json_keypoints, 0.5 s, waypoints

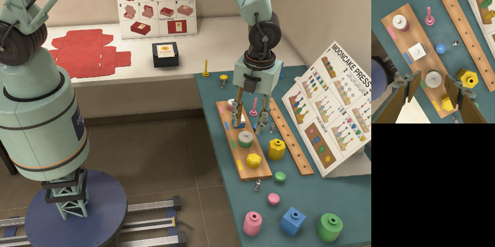R 737 -184 903, 1 0 -100, 79 -62 0, 64. Base. Camera 417 -946 1627, 10 73 -67, 99 -14 0
{"arm": {"points": [735.6, -184.4, 1023.5, 703.6, -158.0, 903.3, 769.7, -209.7, 903.6]}, "base": [0.0, 0.0, 0.000]}

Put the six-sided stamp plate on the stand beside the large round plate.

{"arm": {"points": [816.6, -10.8, 1033.0, 796.5, 28.3, 913.7, 856.7, -30.2, 914.0]}, "base": [-0.2, 0.0, 0.000]}
